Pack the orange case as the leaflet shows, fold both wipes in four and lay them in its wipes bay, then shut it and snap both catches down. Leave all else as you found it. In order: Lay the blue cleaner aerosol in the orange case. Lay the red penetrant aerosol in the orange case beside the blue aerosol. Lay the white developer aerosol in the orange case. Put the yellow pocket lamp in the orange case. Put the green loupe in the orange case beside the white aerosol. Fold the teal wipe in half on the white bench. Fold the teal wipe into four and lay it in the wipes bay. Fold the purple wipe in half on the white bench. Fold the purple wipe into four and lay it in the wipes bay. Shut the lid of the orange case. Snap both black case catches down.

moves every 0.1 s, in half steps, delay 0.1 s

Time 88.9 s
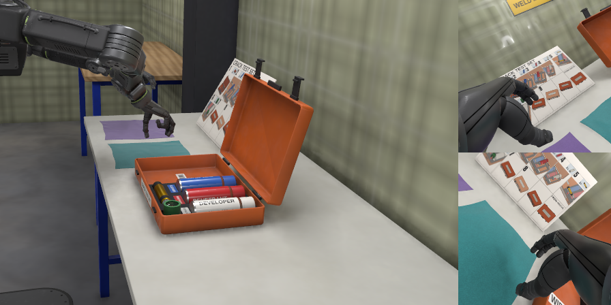C519 R449627659502600501591498542054t513506605i520572606m505573605r491534555l482532550e435550580 L429612732550584480414549488053t513494605i520428605m505427605r492466556l482467550e313574756

L526538401519496548500
L526532404519496545500
L523530408519496545500
L522528416517494542500
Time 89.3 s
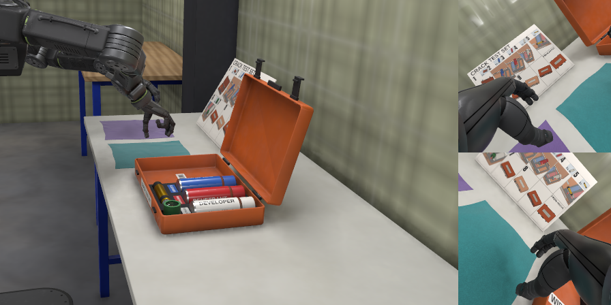C519 R449627659502600501591498542054t513506605i520572606m505573605r491534555l482532550e435550580 L433620715523597491403522489053t513494605i520428605m505427605r492466556l482467550e332586749

L519526426515494536500
L515526441512496528500
L509528454510496522500
L505520472
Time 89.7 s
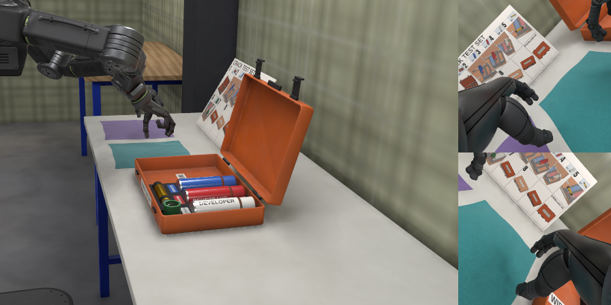C519 R449627658502600501591498542054t513506605i520572606m505573605r491534555l482532550e435550580 L436625704505600499401505487053t513494605i520428605m505427605r492466556l482467550e346592741

hold
L498502494500500503500
hold
hold
